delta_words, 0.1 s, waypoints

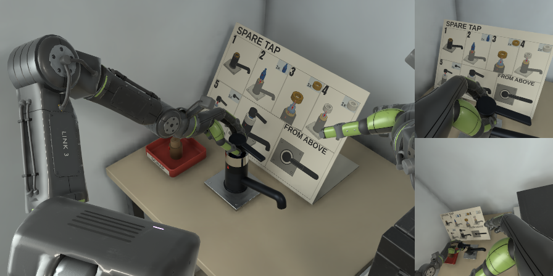R 205 490 558, -58 55 60, 79 22 57, 96, tips 15 -12 123, 21 106 124, 4 106 125, -13 107 122, -28 104 102. L 59 834 881, 64 75 -16, -25 1 -97, 33, tips 19 -22 125, 23 -69 125, 5 -70 125, -10 -43 56, -22 -42 51. Base. Camera 983, -1 68 73, 100 1 0

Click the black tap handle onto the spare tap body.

R down 1 away 1 L left 2 up 3 away 1 tipaway 0 open 4t499503500i500497500m500497500r500500501l500500500 B500500500
